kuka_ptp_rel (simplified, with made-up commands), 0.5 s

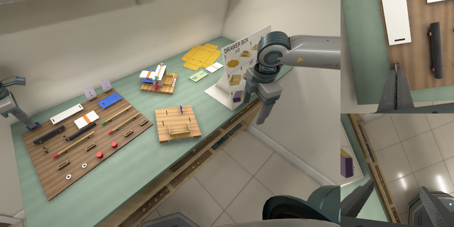R joints 110 72 -112 129 -93 94 -30, 444 -434 125, -2 -21 -98, -100 9 0, 100. L joints 98 54 -115 79 -82 73 -36, 661 467 43, 0 0 -100, -86 -50 0, 2. Torso joints 654. Base. Camera 130 -19 576, 63 -16 -76, -24 -97 0

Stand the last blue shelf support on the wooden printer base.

L: PTP_REL {A1 1.92, A2 0.34, A3 0.54, A4 0.63, A5 0.44, A6 2.20, A7 0.19}
L: GRIP(0.1)
